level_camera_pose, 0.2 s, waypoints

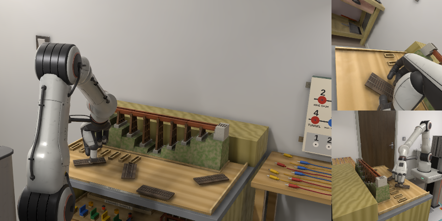R -263 707 1597, 0 100 0, -32 0 95, 32, tips 23 29 161, 22 104 162, 9 62 106, -14 57 94, -31 55 85. Base. Camera 1597, 1 30 95, 100 -3 0
R434677649500600500468500595032t500500500i500500500m500500500r500500500l500500500 B500500500

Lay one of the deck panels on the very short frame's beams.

R434680649500600500468500595032t500501497i501498498
